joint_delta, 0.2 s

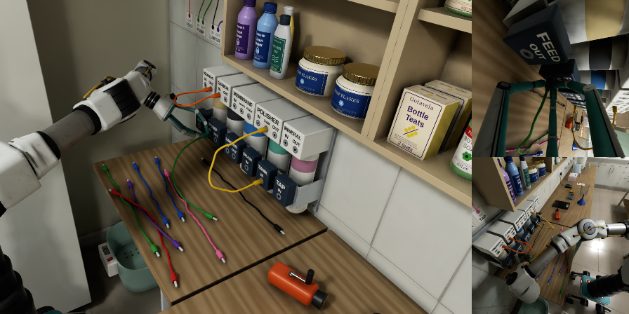R joints 106 -22 -114 44 -121 97 -34, 736 95 115, 63 -61 -49, -16 -71 68, 11, tips 0 -17 198, 8 6 198, -1 8 194. Torso joints 288. Base. Camera 126 -898 780, 51 67 -54, 82 -57 8

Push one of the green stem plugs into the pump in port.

R506497504511505511506501t500499499i501501499m498500500 B500500500
